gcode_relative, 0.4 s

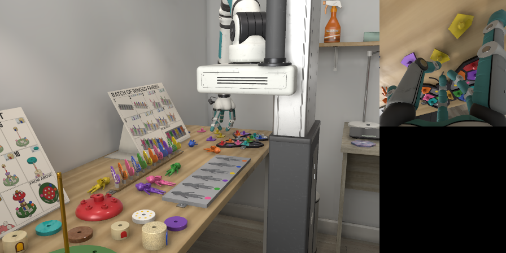R 292 -394 48, 0 0 -100, -99 -16 0, 21, tips 0 -19 146, 110 -36 132, 11 15 147, -11 15 147, -112 -37 130. Base. Camera -258 1154 407, 42 -88 -21, -91 -42 -2

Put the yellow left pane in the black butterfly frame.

G91 G1 X15.8 Y0.2 Z-7.1 A0.1 B0.1 C3.3 S21.4
